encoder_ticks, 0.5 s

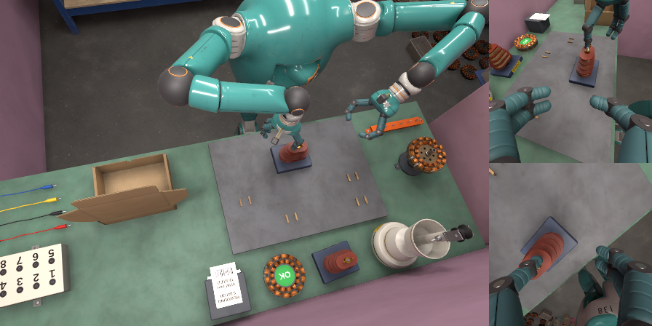R joints 127 68 -87 124 -68 81 33, 378 -123 141, 1 0 -100, -67 -74 -1, 81, tips 0 -52 146, 12 46 147, -12 46 147. L joints 110 98 -79 136 -62 36 -112, 404 110 190, 27 -71 -65, -96 -26 -10, 53, tips 0 36 134, 12 -35 135, -12 -35 135. Torso joints 438. Base. Camera 742 -404 1062, -31 15 -94, 23 97 8
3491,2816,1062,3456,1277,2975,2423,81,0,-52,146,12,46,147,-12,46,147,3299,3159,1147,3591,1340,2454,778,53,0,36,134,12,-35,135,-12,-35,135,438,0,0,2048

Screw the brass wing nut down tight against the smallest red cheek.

3522,2771,1055,3467,1291,2956,2478,73,0,-43,146,12,46,147,-12,46,147,3302,3162,1151,3591,1343,2457,778,54,0,36,134,12,-35,135,-12,-35,135,436,0,0,2048
